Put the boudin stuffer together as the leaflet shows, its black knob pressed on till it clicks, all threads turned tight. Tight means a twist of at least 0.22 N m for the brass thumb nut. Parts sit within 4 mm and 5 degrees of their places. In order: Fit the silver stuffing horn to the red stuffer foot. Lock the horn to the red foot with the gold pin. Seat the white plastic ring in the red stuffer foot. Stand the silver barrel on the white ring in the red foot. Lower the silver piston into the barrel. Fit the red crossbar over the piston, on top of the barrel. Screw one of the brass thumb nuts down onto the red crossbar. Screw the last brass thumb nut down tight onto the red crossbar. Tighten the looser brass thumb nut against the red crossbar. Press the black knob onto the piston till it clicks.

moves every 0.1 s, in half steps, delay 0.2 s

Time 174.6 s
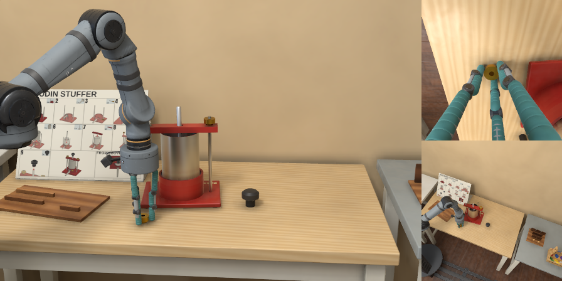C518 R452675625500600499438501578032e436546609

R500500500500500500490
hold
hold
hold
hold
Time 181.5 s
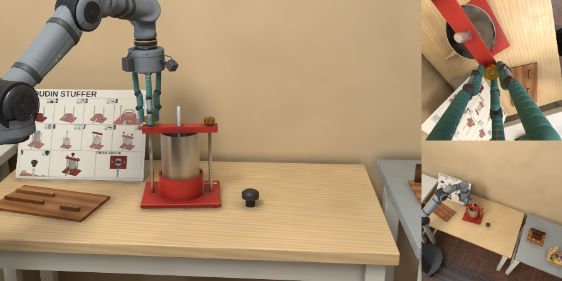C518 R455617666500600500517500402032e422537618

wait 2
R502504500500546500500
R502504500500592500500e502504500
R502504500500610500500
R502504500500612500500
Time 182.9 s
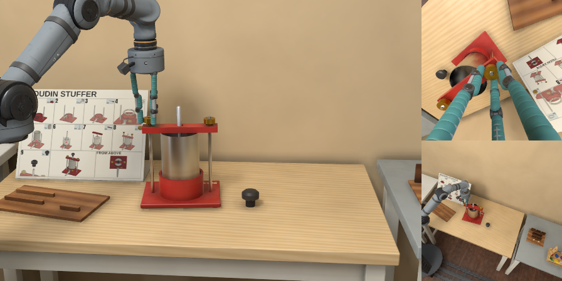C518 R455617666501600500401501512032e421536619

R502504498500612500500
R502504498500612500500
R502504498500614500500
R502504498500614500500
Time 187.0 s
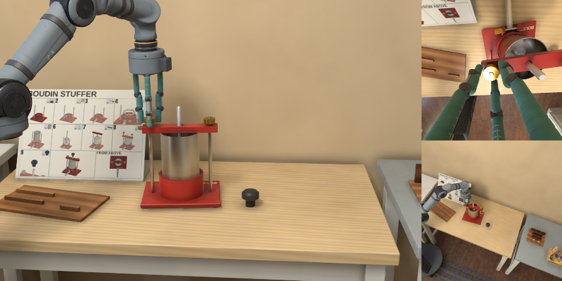C518 R456618666501600500570500572041e418534622

R500500500500392500500
R500500500500392502500
R500500500500392502500
R500500500500392500500
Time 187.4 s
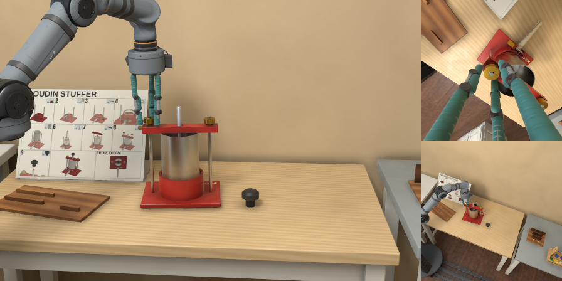C518 R456618666500600500497500600041e419535621

R500500500500392500500
R500500500500392500500
R502500500500394500500e509508492
R500500500500392500500
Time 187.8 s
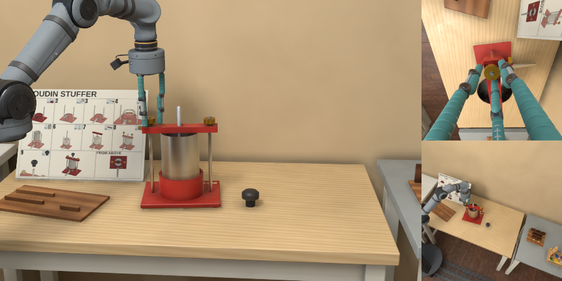C518 R456618666500600500426500567041e420535620

R500500498500392500500
R500500500500392500500
R500502502500392500500
R500502500498392500500
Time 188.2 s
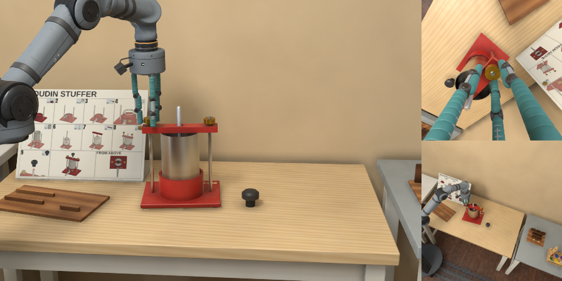C518 R456618666500600501400500493041e421536618

R500500500498392500500
R500500500500392498500
R500500500500392500500
R500498500500392500500
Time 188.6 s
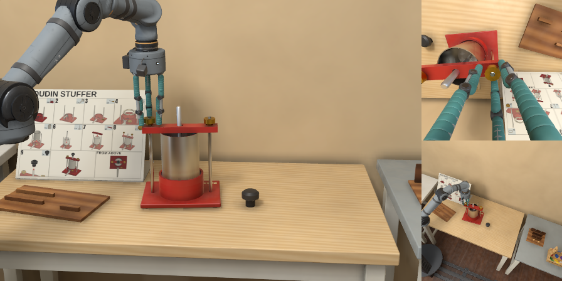C518 R456618666500600500436500424041e422537619

R502500500500392500500
R500500500500400500500
R500500500500438500500
R500500500500478500500
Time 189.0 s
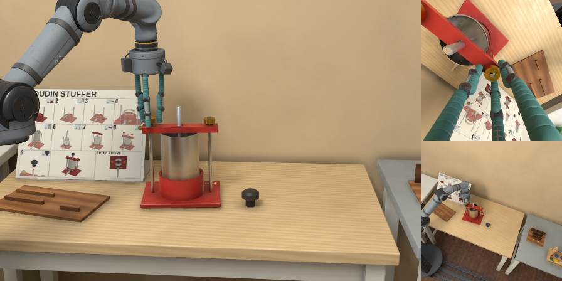C518 R456618666500600500514500401041e422537618

hold
R500500500500500500500
hold
R500500500500504500484
R498500500500518500500
R498500500500538500500
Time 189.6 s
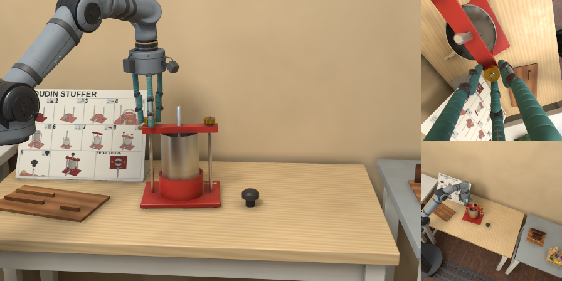C518 R456618666500600500518500402041e422537618

R500500500500568500500e502502498
R502500500500594500500
R502500500500606500500
R502500500500608500492
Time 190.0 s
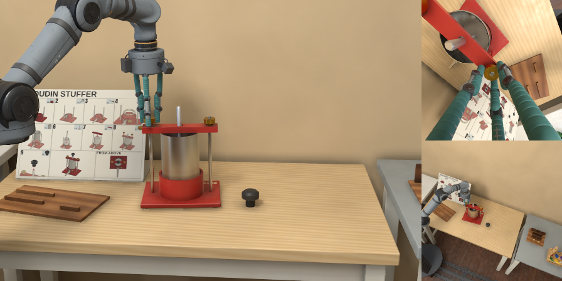C518 R455618666500600500481500402032e422537618

R502500500500608500500
R502500500500608500500
R502500500500608500500
R502500500500608500500e502500498
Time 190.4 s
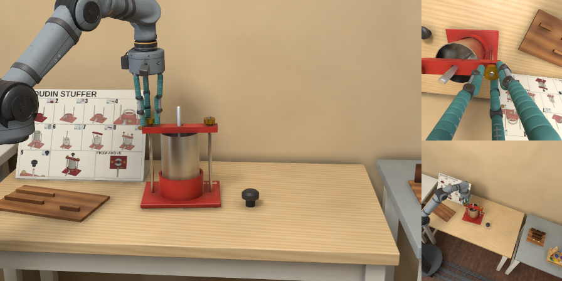C518 R456618666500600500416500446032e421537619

R502500500500610500500
R502500500500610500500
R502500500500608500500
R502500500500608500500
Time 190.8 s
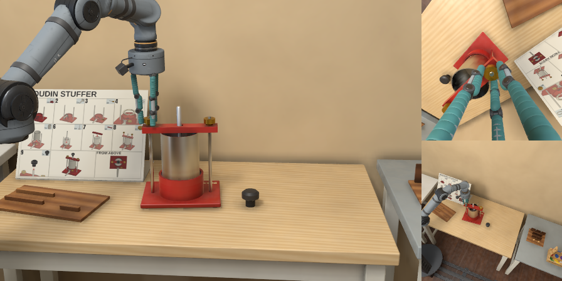C518 R456618666500600500403500523032e421536619

R502500500500608500500
R502500500500608500500
R502500500500608500500
R502500500500608500500
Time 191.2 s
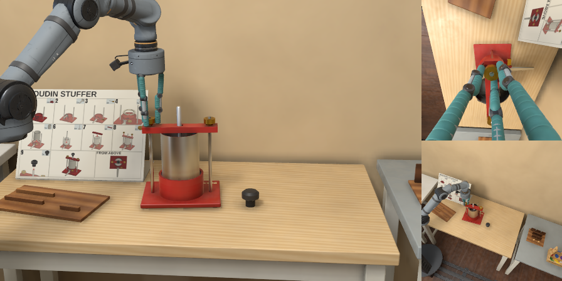C518 R456618666500600500449500586032e420535620

R502500500500608500500
R502500500500608500500
R502500500500608500500e498498498
R502500500500608500500
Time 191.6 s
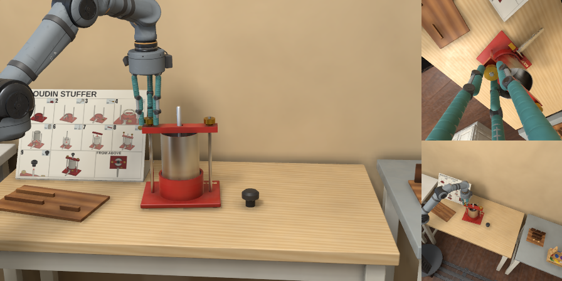C518 R456618666500600500526500596032e419535621

R502500500500608500500
R502500500500608498500
R502500500500608498500
R502500500500608500500
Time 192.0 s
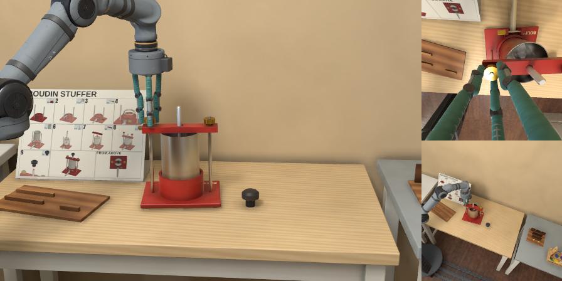C518 R456618666500600500592500539032e418534622

R502500500500608500500
R502500500500608500500
R502500500500608500500
R502500500500602500500
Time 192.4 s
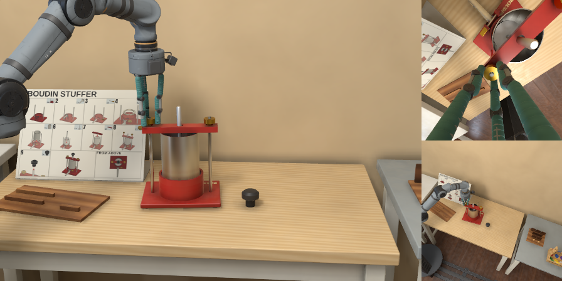C518 R456618666500600500596500470031e417534623

R502500500500564500500
R502500500500524500500
hold
hold
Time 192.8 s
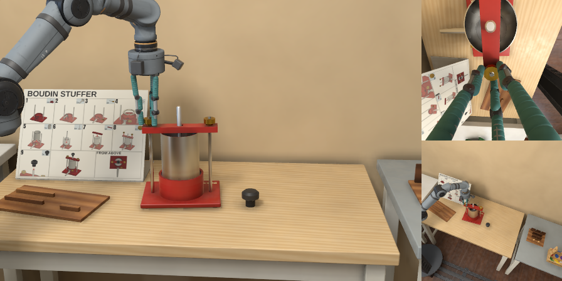C518 R456619666500600500563500423031e416535624

R502500500500480500510
R502500500500458500509
R500500500500430500500e508498490
R498500500500406500500
